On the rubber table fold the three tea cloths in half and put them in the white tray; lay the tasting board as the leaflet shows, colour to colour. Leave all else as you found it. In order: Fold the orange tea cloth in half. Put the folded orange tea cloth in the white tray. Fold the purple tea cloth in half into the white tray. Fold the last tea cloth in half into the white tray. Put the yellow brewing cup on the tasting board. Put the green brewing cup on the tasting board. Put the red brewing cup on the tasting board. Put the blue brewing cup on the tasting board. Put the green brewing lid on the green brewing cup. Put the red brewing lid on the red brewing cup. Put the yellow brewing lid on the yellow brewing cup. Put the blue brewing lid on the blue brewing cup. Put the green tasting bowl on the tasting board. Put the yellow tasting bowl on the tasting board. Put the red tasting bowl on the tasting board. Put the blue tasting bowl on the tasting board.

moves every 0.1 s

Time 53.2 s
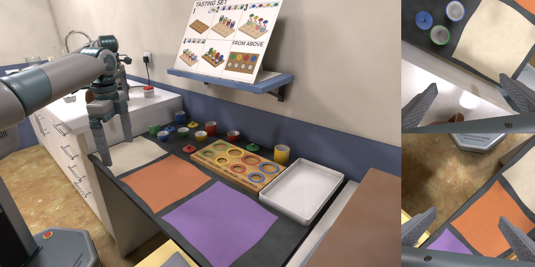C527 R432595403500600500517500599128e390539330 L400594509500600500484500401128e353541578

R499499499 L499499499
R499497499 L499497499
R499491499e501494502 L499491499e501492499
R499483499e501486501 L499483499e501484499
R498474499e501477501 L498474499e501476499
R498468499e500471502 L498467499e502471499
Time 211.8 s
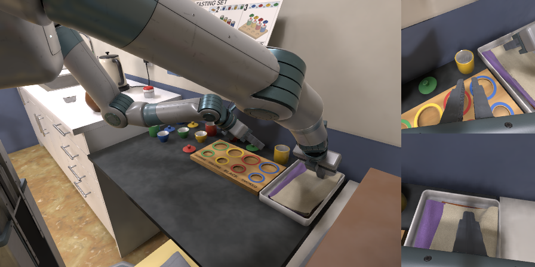C527 R601637420543581540569500427000e524531344 L549615440568568526536500407016e421577445

R492498503
R493498503
R493497503
hold
hold
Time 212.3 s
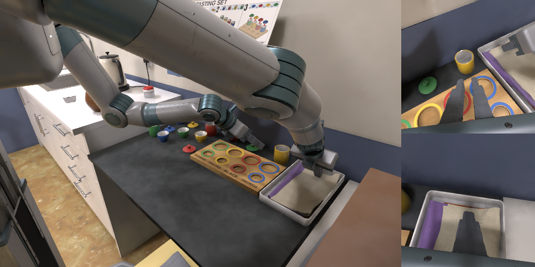C527 R599637421543581540568500427000e524530344 L549615440568568526536500407016e421577445

hold
hold
R496488499
R495478498
R494469496500502502500
R491466493501504504500
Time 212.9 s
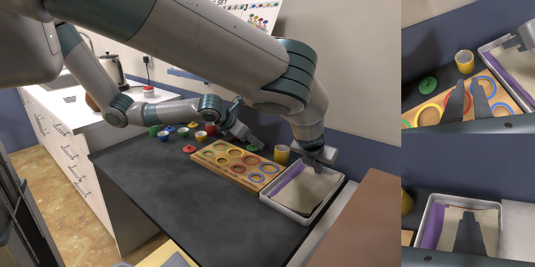C527 R599632421543581540568500427000e527526340 L549615440568568526536500407016e421577445

R489466489501507506500e517472475
R486469485501508508500
R486473484502508508500
R486480484501507507500
R489487489
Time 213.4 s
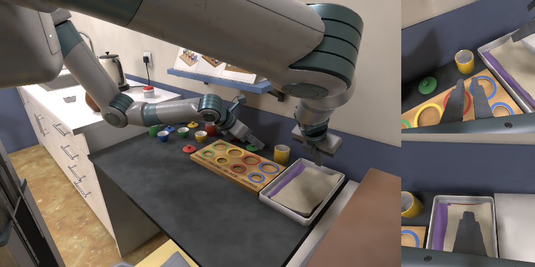C527 R595621416540584537560507420000e533516328 L549615440568568526536500407016e421577445

hold
R497496498500501501500
hold
R498499500
hold
hold
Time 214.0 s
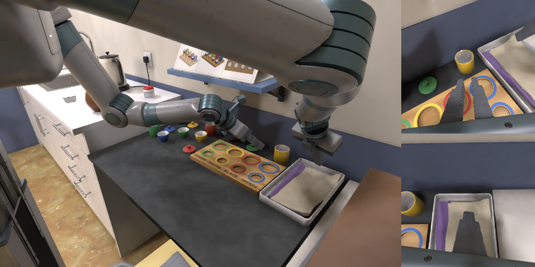C527 R593619414539585536558508419000e534515326 L549615440568568526536500407016e421577445

hold
R499500500
R499501500
hold
hold
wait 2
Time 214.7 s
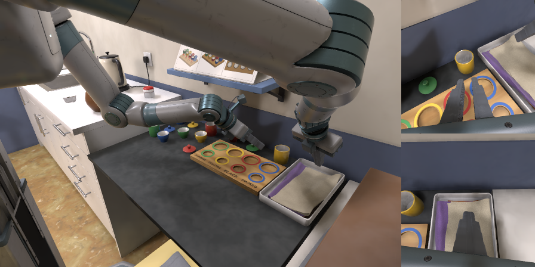C527 R594620414539585537558508419000e534515327 L549615440568568526536500407016e421577445

R497498499501502501540 L499499500500500499540
R495498497501504504540 L499499500500500499540
R492497495501507507540 L499499500500500500540
R489497494502510509540 L499499500500500500525
R486496493502514512540
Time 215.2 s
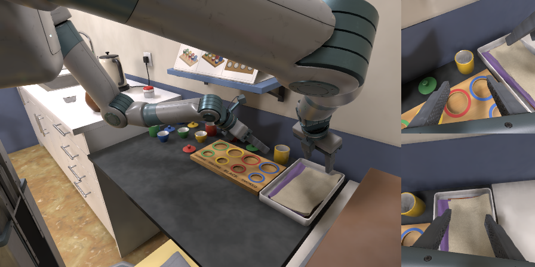C527 R592620413535587535550514415080e534515326 L549615440568568526536500407076e421577445

R484496492503516514540
R484496491503517515540
R483496490503518516519
R483496490503518517500
R482496491503518517500
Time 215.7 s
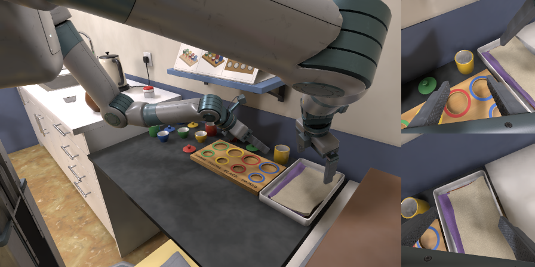C527 R586619409524592531524526406127e535514322 L549615439568568526536500407076e421577445

R482496491503518516500
R482496491503518516500
R483495491503518516500e500499494
R483495491504518516500 L499499501
R483494492503518516500 L503499503
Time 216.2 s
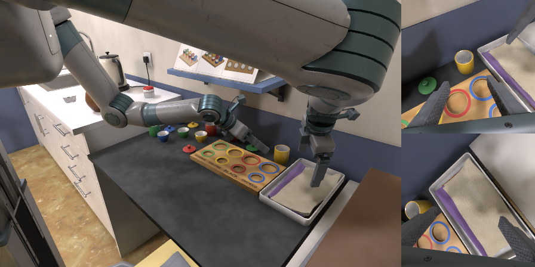C527 R579617405510594531493532406127e535514318 L549615440568568526536500407076e421577445

R483495492503518517500 L508499505
R483494492503518517500 L516500508500500499500
R482495492503518517500 L522501511
R482495492504518516500 L525503512
R482495492503518516500 L526504513500500498500
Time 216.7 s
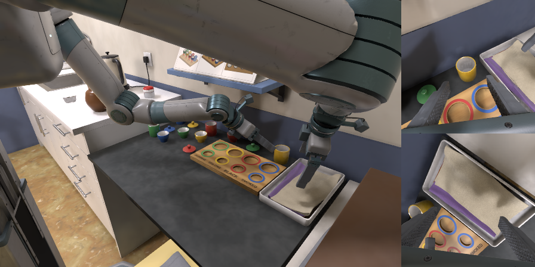C527 R573616402497594535461531413127e534515314 L557617443569568527536500407076e427574445

R483495492503518516500 L525506512
R483493493503518516500 L524507512501500498500
R483494492503518517500 L523509511
R483494493504518517500 L522510510
R483494493504518517500 L520512509500500499500
